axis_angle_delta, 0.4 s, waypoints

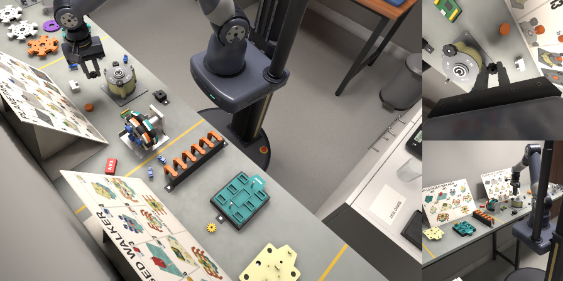R 507 -146 968, 0 0 -100, 98 -20 0, 22. Base. Camera 627 627 1669, -35 -41 -84, -81 58 6

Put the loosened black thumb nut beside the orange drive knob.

position: 1.8 0.6 -3.1; rotation: 0.00 0.00 -1.00 48.4; gripper: 0.0
base: 0.0 0.0 0.0
